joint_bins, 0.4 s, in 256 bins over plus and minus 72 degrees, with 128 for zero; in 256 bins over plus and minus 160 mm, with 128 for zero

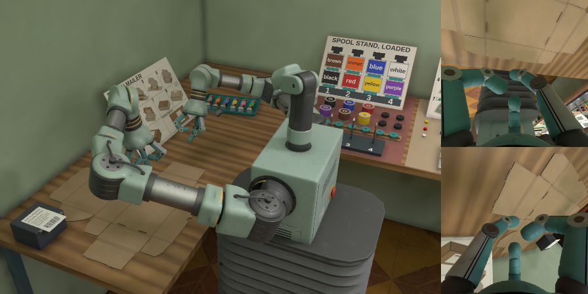R joints 80 56 -67 89 -106 107 90, 516 -275 918, -1 49 -87, 0 87 49, 9, tips 0 0 146, 17 9 108, -16 10 108. L joints 108 25 -87 91 -103 116 -15, 473 66 1023, -12 -15 -98, 70 -72 3, 9, tips 0 0 147, 16 -9 108, -16 -10 108. Torso joints 267. Base. Camera -234 1002 1817, 37 -76 -54, -90 -43 -1

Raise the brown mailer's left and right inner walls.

122 128 128 128 128 122 128 17 128 128 128 128 128 128 128 128 128 114 154 137 132 129 120 186 17 128 128 128 128 128 128 128 128 128 128 128 128 128
